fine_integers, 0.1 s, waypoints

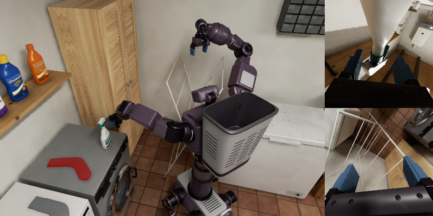R 421 -185 716, 0 0 -100, 0 100 0, 94. L 636 470 204, -21 98 0, -98 -21 0, 64. Camera -647 747 1299, 68 -41 -61, -52 -86 -1
42113,-18453,71635,8,-31391,-62,9400,63628,46997,20394,-13647,10988,13643,6400

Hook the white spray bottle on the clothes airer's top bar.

42122,-18481,71669,-7,-31420,-16,9400,63054,51040,20396,-13781,10881,13777,6400
